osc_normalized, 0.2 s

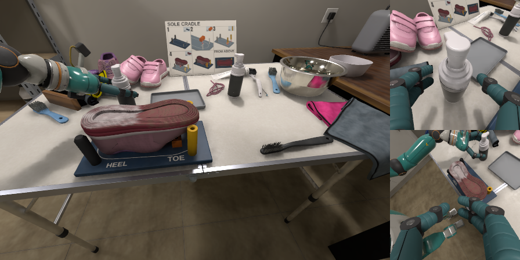R 406 -54 321, 3 58 -81, 82 -48 -31, 13, tips 0 -18 145, 12 13 147, -12 12 147. L 633 166 84, 64 -54 -54, -64 -77 1, 75, tips 0 46 145, 12 -45 146, -12 -45 146. Base. Head -6 41. Camera 189 -9 294, 75 -8 -66, -10 -99 0

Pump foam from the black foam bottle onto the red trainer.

[0.000, 0.000, 0.000, 0.000, 0.000, 0.000, 0.89, 0.000, 0.015, 0.000, 0.000, 0.000, 0.000, 0.000, 0.000, 0.000, 0.000, 0.000, 0.000, 0.000, 0.000, 0.000, -0.02, 0.000, -0.028, 0.000, 0.000, 0.024, 0.000, 0.000, 0.024, 0.000, 0.000, 0.000, 0.000, 0.000, 0.000]
